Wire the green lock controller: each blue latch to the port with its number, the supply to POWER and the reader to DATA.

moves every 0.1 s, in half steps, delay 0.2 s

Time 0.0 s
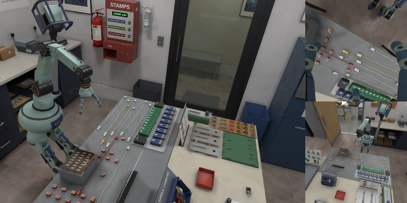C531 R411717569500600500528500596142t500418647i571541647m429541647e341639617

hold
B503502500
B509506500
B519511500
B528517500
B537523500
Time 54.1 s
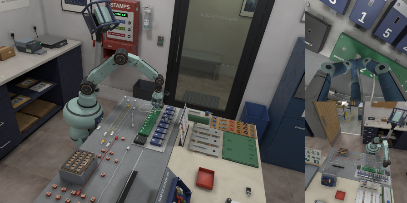C531 R531765658500600500472500404001t500492645i508503646m491503645e456659655

R500520500t500498501i501503501m500503501
R500524500t500497502m500504502
R500528500t500498501i499503501m501503501
R500530500t500506497i491497496m509498496
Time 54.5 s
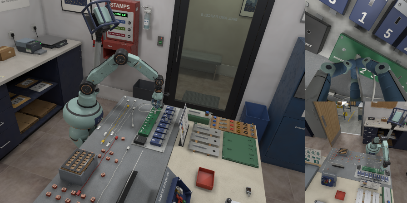C531 R531766658501600500471500404002t500491645i508502645m491503645e457659655

R500528500t500513493i483492490m516492490
R498528501t500515491i479490487m520490487
R498528504m519491488
Ri480491488
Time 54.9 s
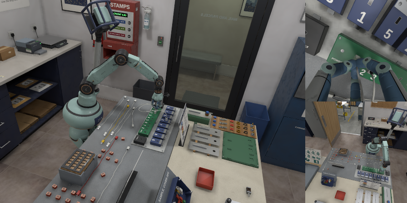C531 R532768657501600499471500404000t500494644i508502644m492502644e457660655

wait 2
R497512503
R496500501500502500500t500512493i481492489m518492489
R496498501t500506496i487496493m512496493
Rt500494500i500504499m499503499
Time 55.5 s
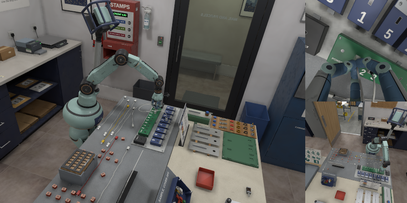C531 R532768657501600499471499404000t500494644i508501644m492501644e457659655

R497500500500500500500t500486502i509509502m491508502
Rt500485503i510510502m489509503
Rt500490502i510509502m490508503
R500500500i508506502m495504502
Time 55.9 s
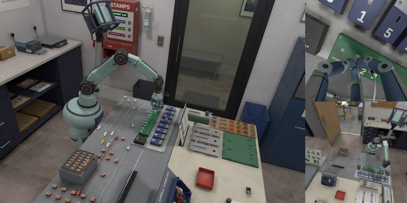C531 R531767657502600499471499404017t500482646i514507645m486507645e456659655

Ri502501500m499501500
R500498500i499499500
R500484500
R500464500498498501500t500501500
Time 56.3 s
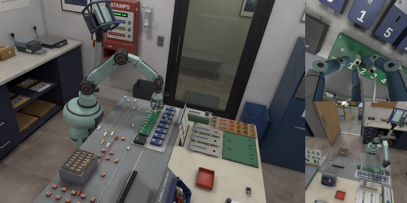C531 R531767657501600499471499404028t500478646i520512647m482511647e456659655

R500436500497490503500
R498416501492480506500
R494414500487464513500
R492426496484450518500
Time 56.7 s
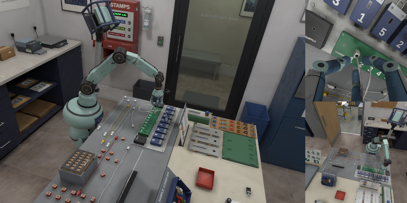C531 R531754657500600496478496402026t500479646i519511646m482511646e452655656

R478454487482444523500
R464478478482442525500
R457494473484442524500
R455500475485440526500
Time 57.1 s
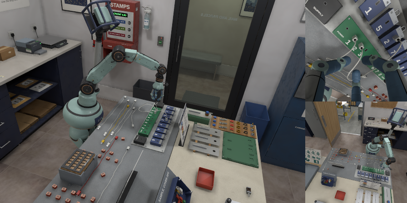C531 R526743654489598481520484403026t500479646i519511646m482511646e451654658

R457502476486442527500
R459502477488444529500
R462502477487444532500
R462502477487444532500
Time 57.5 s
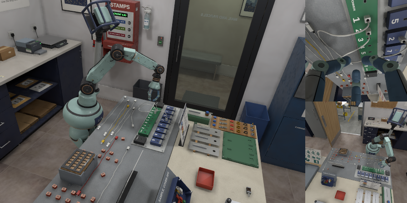C531 R516743648482592465562483424026t500479646i519511646m482511646e448652660

R461502478490444532500
R462502480490444532500
R464502478490446535500
R465500480490448535500
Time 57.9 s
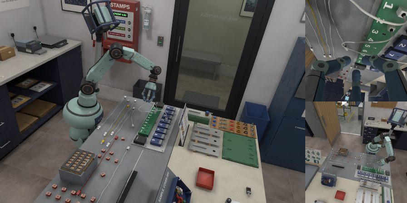C531 R508743643479584449591497458026t500479646i519511646m482511646e445650661

R463502481491446536500
R462502480491446536500
R461500478490448537500
R462502480491450539500
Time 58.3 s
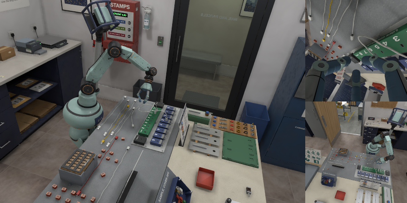C531 R500743638482574436598521497026t500479646i519511646m482511646e442647662

R464506478491450539500
R462510477491448539500
R462514480489450540500
R463522481489450540500
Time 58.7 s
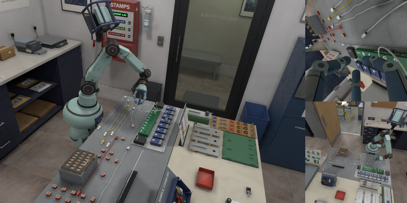C531 R492744633489565425582549530026t500479646i519511646m482511646e437645662

R469532482489452540500
R472540485488452542500
R476550487489452543500
R480556488488452542500
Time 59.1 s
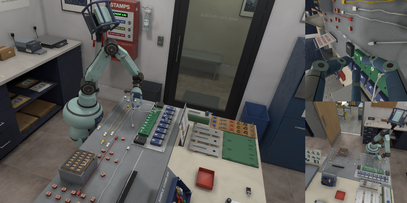C531 R485749629498558418552570548026t500479646i519511646m482511646e436644662

R484562487488454542500
R488564486488456539500
R494566484492466530500
R498562486494478518500
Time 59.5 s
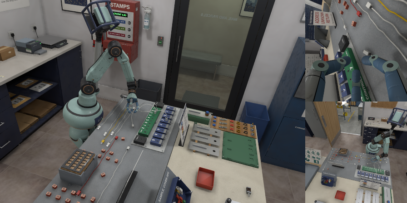C531 R482763626513551415503586551026t500479646i519511646m482511646e446651666

R501550489496490508500
R501534492
R502514496
hold
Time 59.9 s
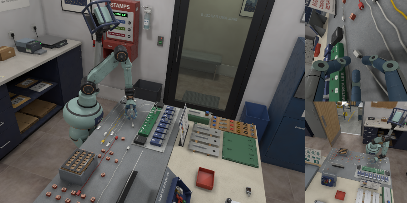C531 R482774623517549414490587548026t500479646i519511646m482511646e455659667

R500500500
hold
R500500497
R506502479500498500500
R511506460500494500500
R514512454
